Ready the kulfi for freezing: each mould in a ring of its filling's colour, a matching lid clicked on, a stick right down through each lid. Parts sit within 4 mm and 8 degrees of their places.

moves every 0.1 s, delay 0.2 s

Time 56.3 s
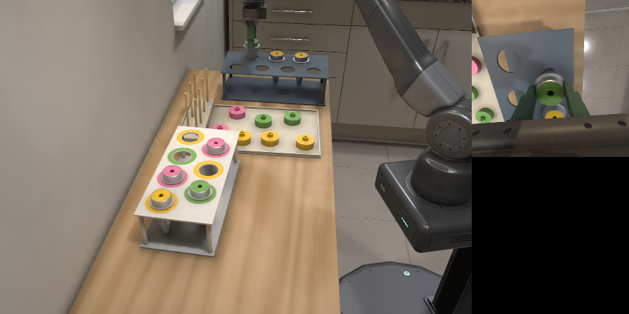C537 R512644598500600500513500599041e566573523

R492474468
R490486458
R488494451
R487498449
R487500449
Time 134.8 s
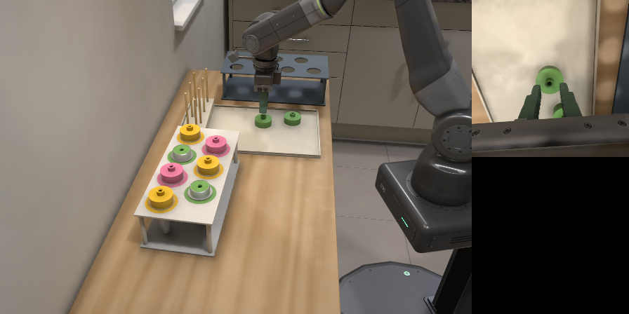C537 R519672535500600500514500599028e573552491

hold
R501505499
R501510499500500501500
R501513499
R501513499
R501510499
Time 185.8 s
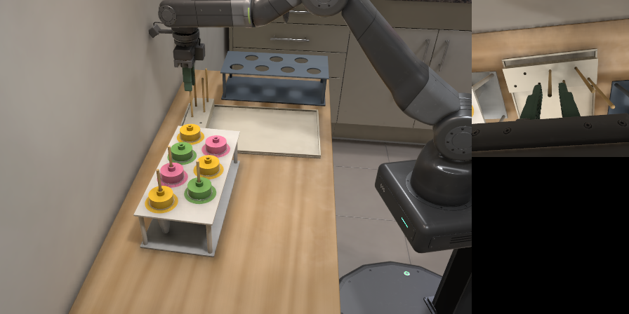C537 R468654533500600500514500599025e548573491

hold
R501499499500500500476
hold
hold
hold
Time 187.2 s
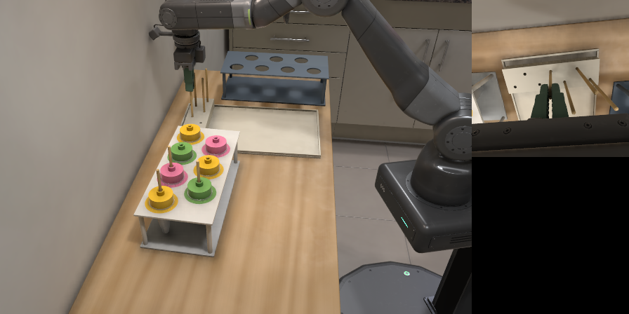C537 R468655533500600500514500599005e548573491

R501481499
R502468497
R503459492
R506460478
R509465465
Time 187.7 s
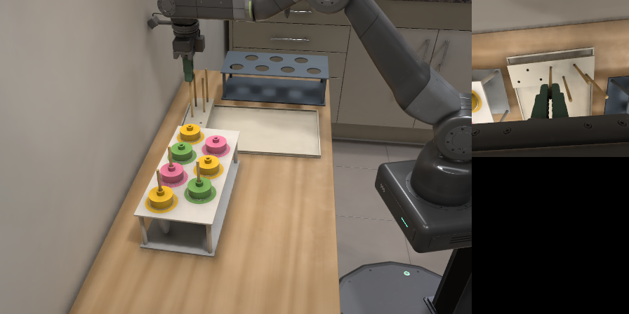C537 R468640530500600500514500599005e550570489

R511469456
R512471454
R512475454
R512478453
R513482450
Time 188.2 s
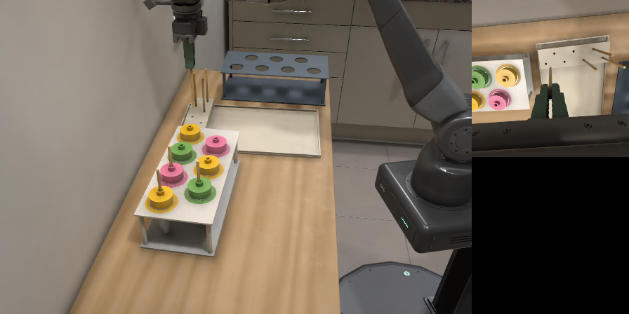C537 R472626509500600500514500599005e559559478

R513486448
R513492448
R513496448
R513498448
R513498448
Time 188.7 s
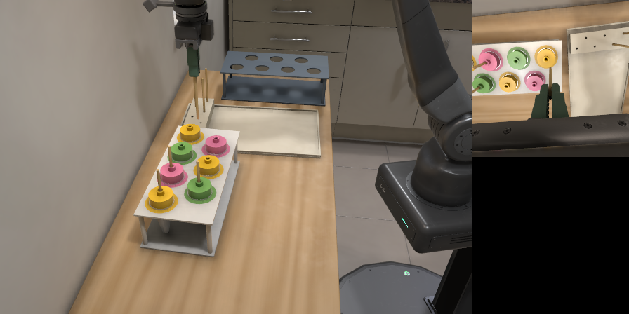C537 R478620477500600500514500599005e569552465

R513499449
R512499453
R509500464
R506500477
R504499490
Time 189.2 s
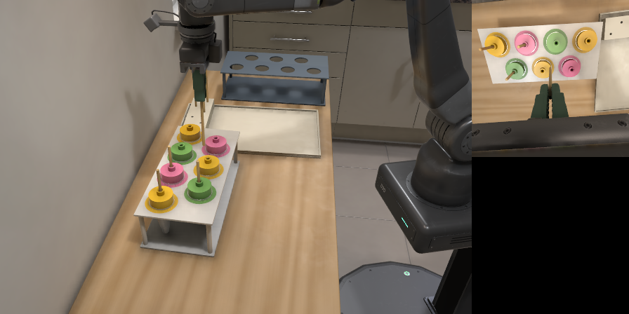C537 R482620454500600500514500599005e574549456

R502499498
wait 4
R501499501
hold
hold
hold
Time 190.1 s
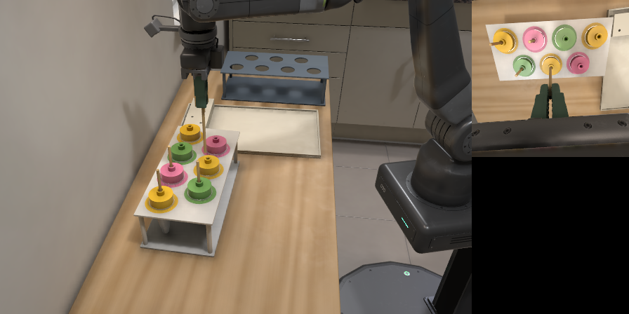C537 R483620452500600500514500599005e574549455

R503502501
R505506501
R505508501
R503508500
R501511500
R501516500
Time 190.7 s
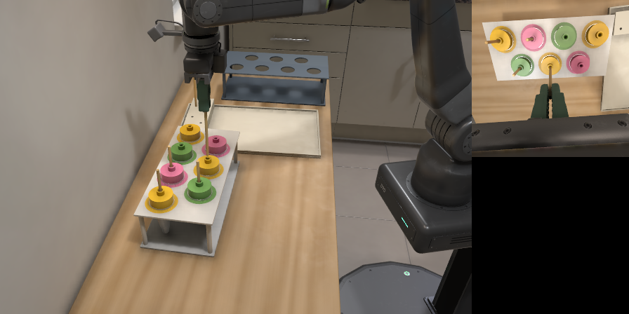C537 R484623452500600500514500599005e575548455

R501525500
R501533500
R501535500
R501533500
R501524500
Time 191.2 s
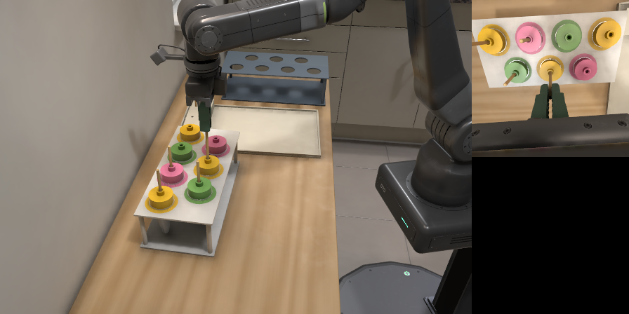C537 R484640452500600500514500599005e572550454

R501514501500500501520
R501506501
hold
R501499500
hold
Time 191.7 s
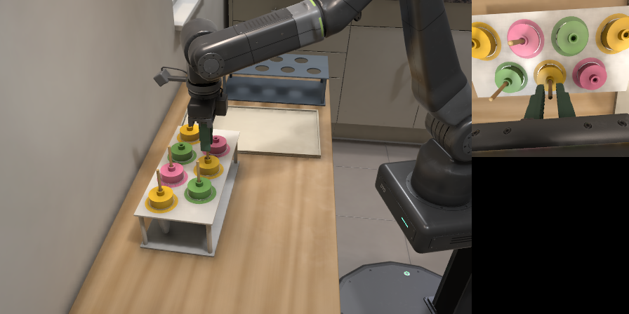C537 R484646452500600500514500599025e570552454

hold
hold
R501492500
R501483501
R500478508
R499479518
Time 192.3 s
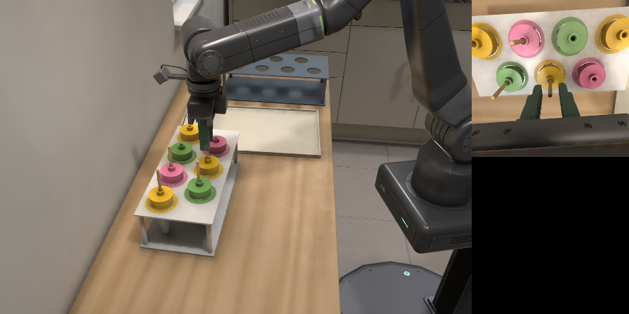C537 R484641452499600500514500599025e571551454

R496486533
R495495546
R493501552
R494503552
R494504552
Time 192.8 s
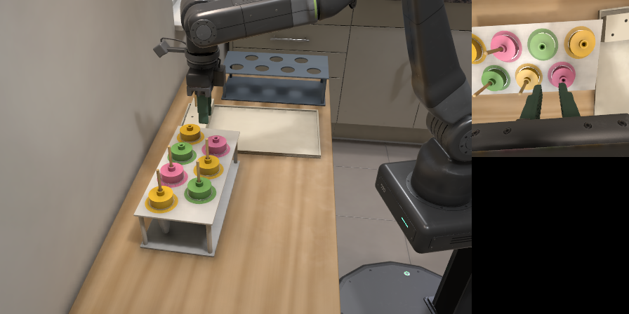C537 R482637474500600500514501599025e570551462

R494504552
R494505552
R494505551
R494505551
R494505551
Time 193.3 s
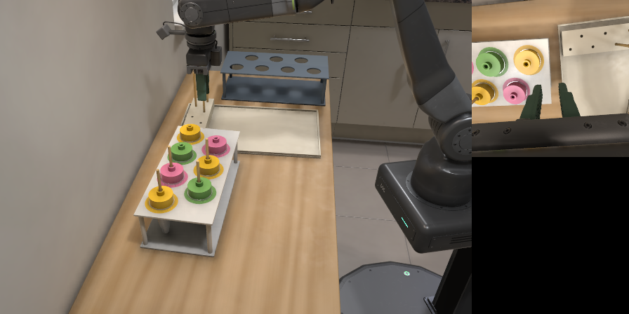C537 R479640500500600499513501599025e565554474

R494506551
R494506551
R495505549
R495504545
R496503534
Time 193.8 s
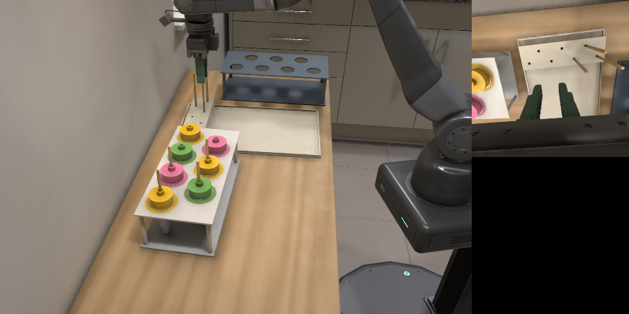C537 R477643529500600499514501599025e557562488

R498502521
R500500509
hold
hold
hold
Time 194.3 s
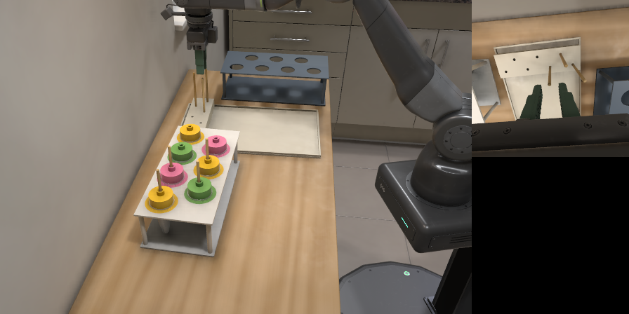C537 R476644540500600500514500599025e554567493

hold
hold
R501499498
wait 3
R502506499
R502515499
R501519499
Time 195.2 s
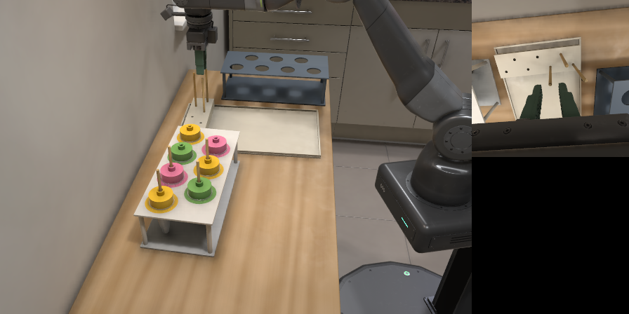C537 R476645540499600500514500599025e554567493

R501519499
R501514499
R502508499
R502503499
hold
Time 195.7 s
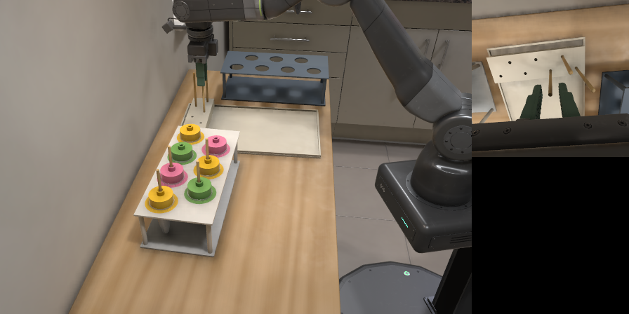C537 R476654540500600500514500599025e553569494

hold
R501499499500500500476
hold
hold
hold
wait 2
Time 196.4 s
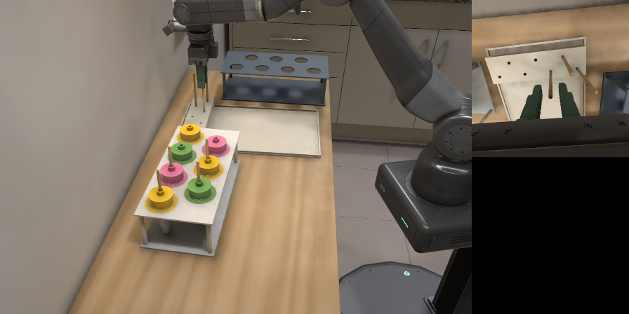C537 R476655539500600500514500599010e553569494

hold
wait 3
R501491499
R501482499
R501471498
R501464494
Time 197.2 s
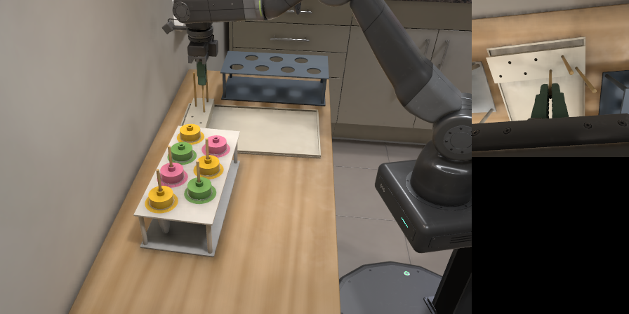C537 R476651539500600500514500599005e553568493

R500464481
R499469468
R498473459
R498476455
R498477455
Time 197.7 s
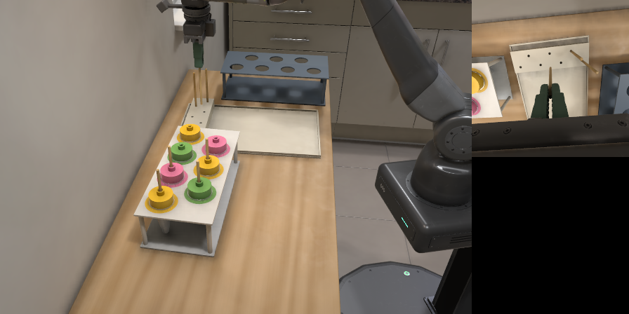C537 R474633525500600500514500599005e557562486

R498478455
R498478454
R498481452
R497484451
R497487451
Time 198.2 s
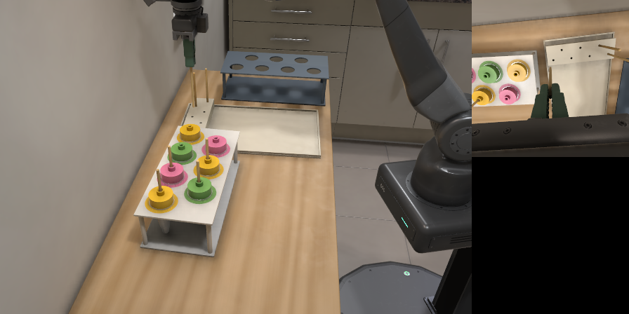C537 R472622502500600500514500599005e560558474

R497492450
R498496450
R498500452
R498502456
R498502467
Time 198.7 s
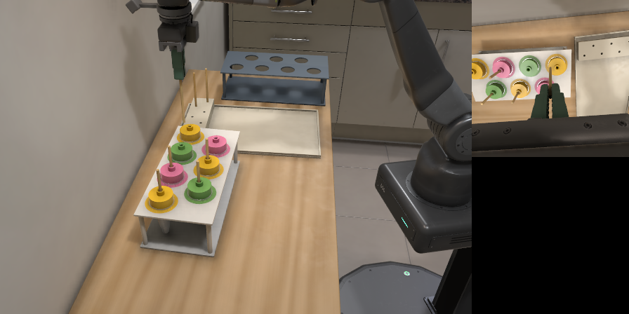C537 R468619475500600500514500599005e560557463

R499500479
R500499490
hold
hold
hold
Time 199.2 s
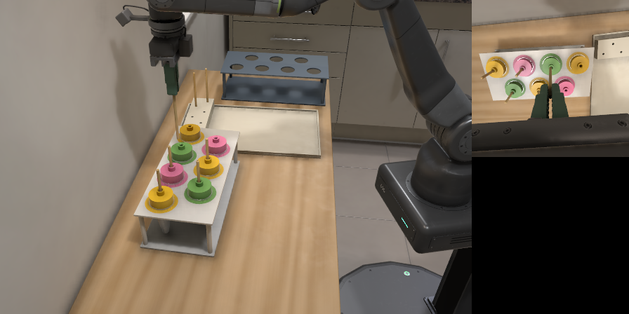C537 R467620464500600500514500599005e560558459

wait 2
R501499501
hold
R502500501
hold
R501499500
R501499500
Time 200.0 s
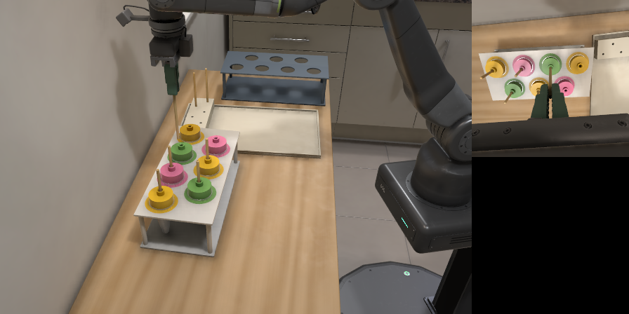C537 R467620465500600500514500599005e560558459

R503502500
R506505500
R505507500
R503509500
R501512500
R501516500
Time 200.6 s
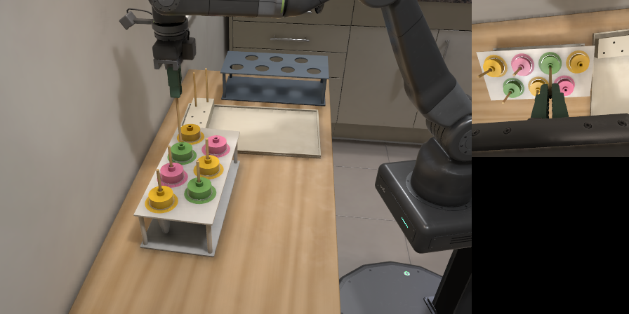C537 R468622465500600500514500599005e561557459

R501524500
R502532500
R501535500
R501533500
R501524500
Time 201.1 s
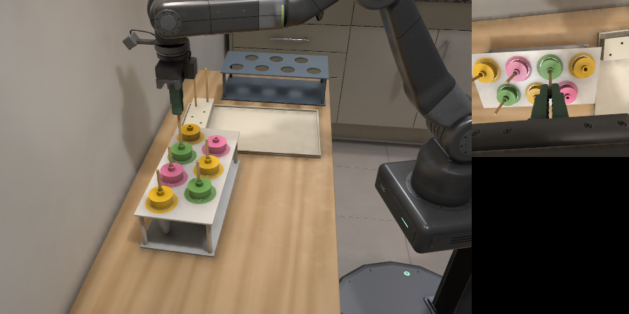C537 R468636465500600500514500599005e559559459

R501514500500500500520
R501505500
R501501500
hold
hold
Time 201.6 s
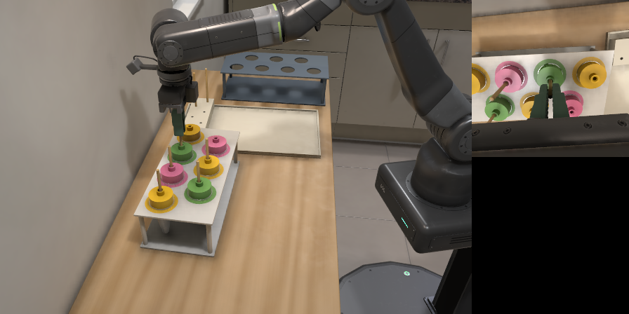C537 R468645465500600500514500599025e557560458

hold
hold
hold
hold
R501498500
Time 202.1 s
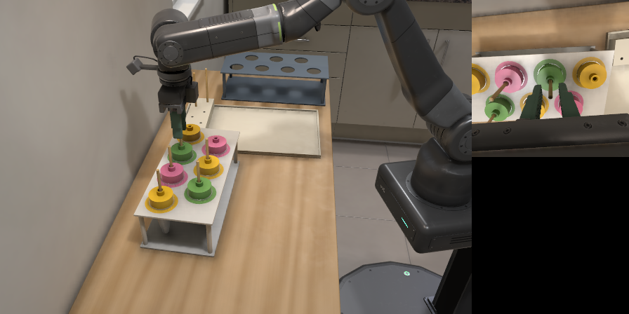C537 R468646465500600500514500599025e557560458

R501492500
R501485501
R501480507
R501480515
R500488529
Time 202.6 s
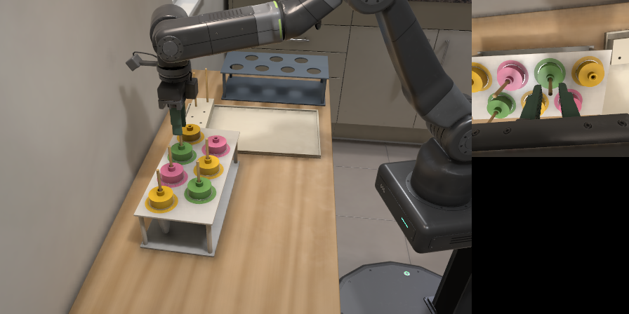C537 R468640466500600500514500599025e558559459

R500497541
R499503548
R499504550
R499504550
R500504550
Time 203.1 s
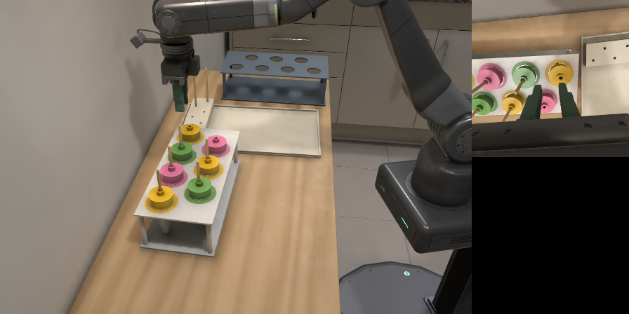C537 R468638488500600499514501599025e557560469

R500504550
R500504550
R499504549
R499504549
R500505549
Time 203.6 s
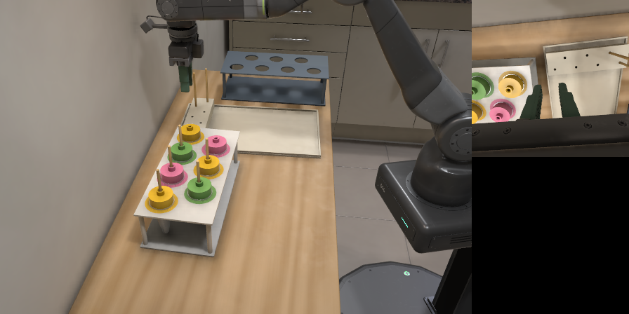C537 R469641516500600499514501599025e553565482

R500504549
R500503547
R499503543
R500502532
R501501519
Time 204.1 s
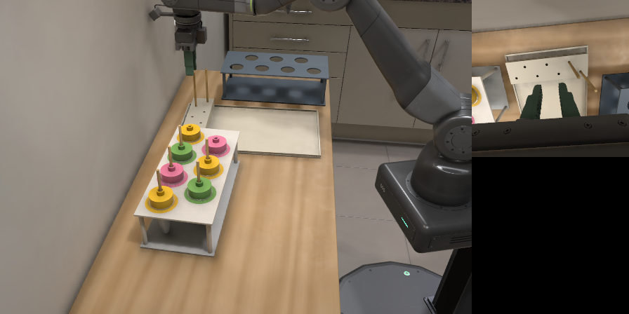C537 R469643540500600499514501599025e548574496

R501500508
hold
hold
hold
hold
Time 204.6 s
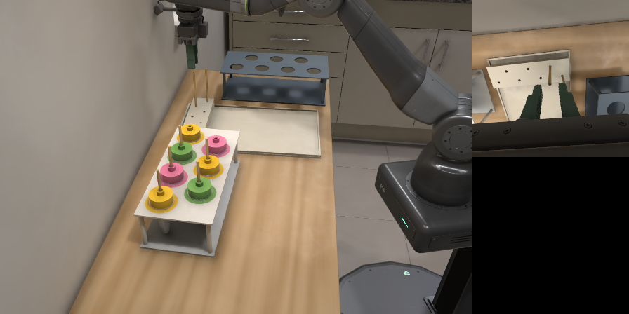C537 R469644548500600500514500599025e547576499

hold
R501499498
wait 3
R502507499
R502515499
R502519499
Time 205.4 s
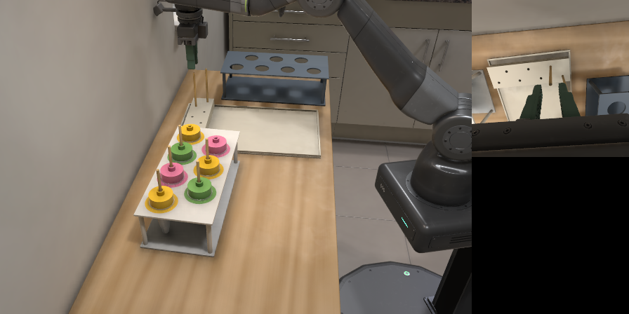C537 R469646548500600500514500599025e547576498

R502519499
R501514499
R501508499
hold
hold
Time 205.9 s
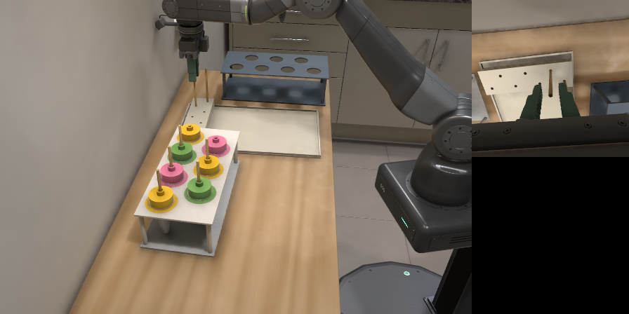C537 R469655548500600500514500599025e546578499

R502499500501499500476
hold
R501499499500500501500
hold
hold
hold
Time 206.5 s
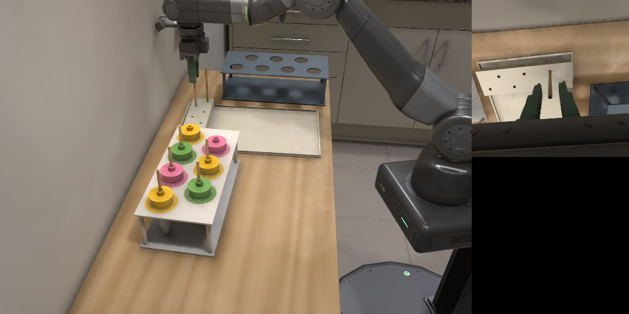C537 R470655548499600500513500599014e547577499

hold
hold
R501491499
R501482499
R502471498
R503465494
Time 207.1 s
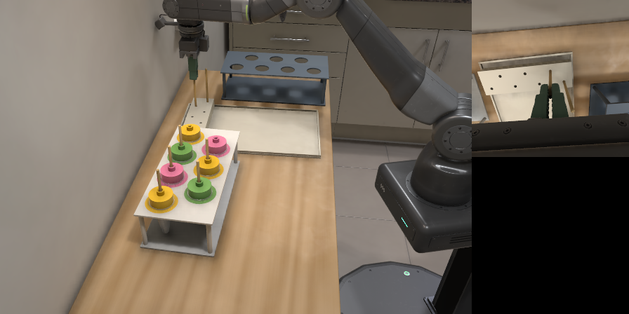C537 R469651548499600500513500599005e547576498

R506468481
R510476467
R513482457
R514485453
R514486452
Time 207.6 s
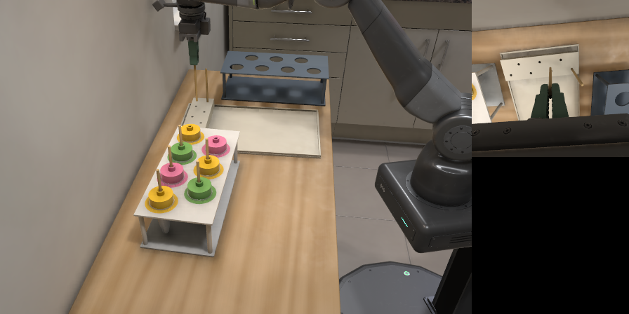C537 R472637535499600500513500599005e554566490

R514486452
R514486452
R514486452
R514486452
R514486452
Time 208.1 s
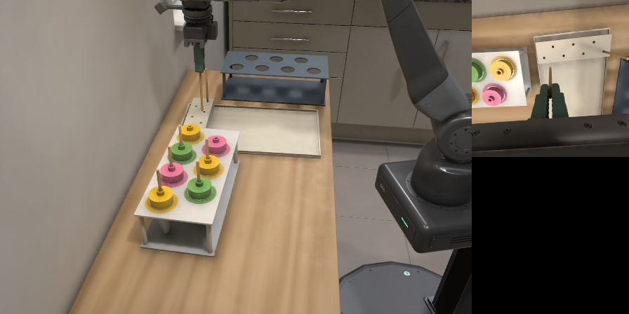C537 R479629505499600501513499599005e565555477

R514486452
R514486452
R513487453
R512488457
R510491468
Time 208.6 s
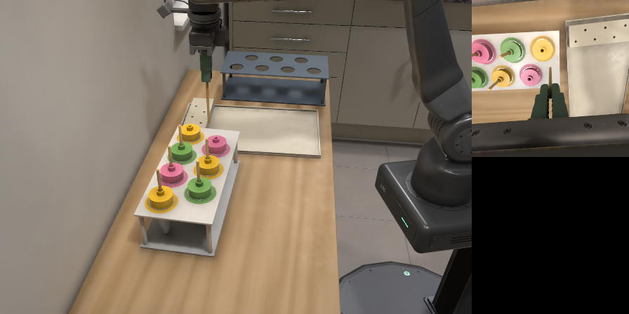C537 R484622481499600501513499599005e575548466

R507494480
R503497491
hold
hold
hold
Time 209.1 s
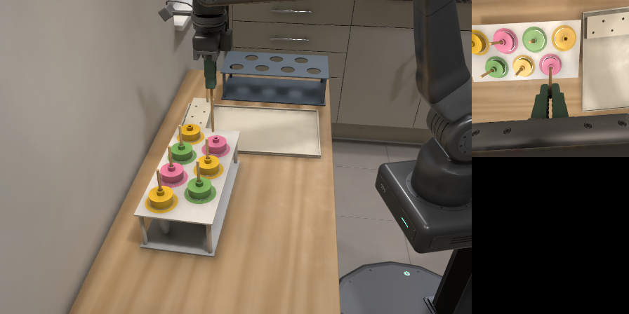C537 R486620471499600500513500599005e578546462

R502499500
hold
R503501500
R505504500
R506506500
R504507500
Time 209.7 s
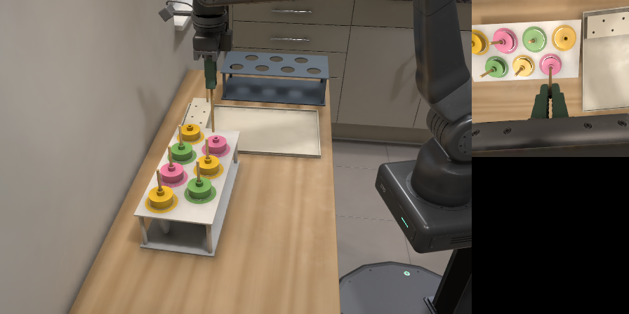C537 R487620471499600500513500599005e579546462

R502510500
R501513500
R501520500
R501529500
R501535500
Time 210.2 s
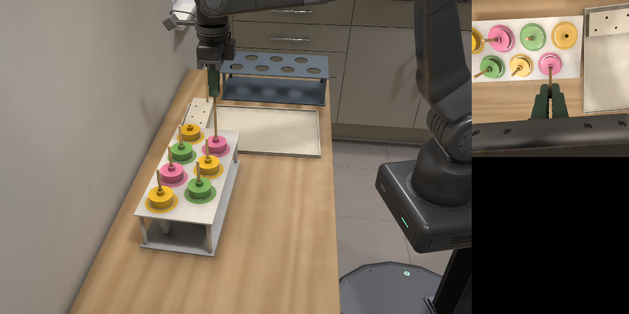C537 R488627471499600500513500599005e578546462

R501535500
R501528500500500500500
R501519500
R502510500500500500520
hold
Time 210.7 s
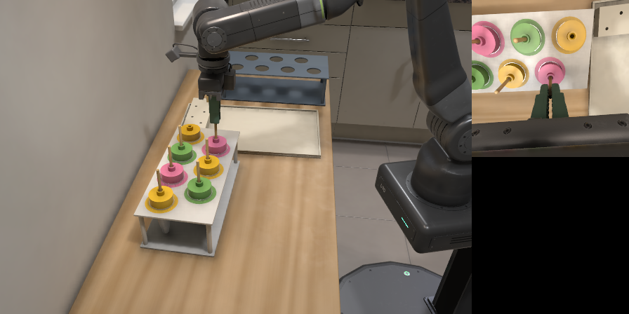C537 R488644471500600500513500599005e573549462

hold
hold
hold
hold
hold
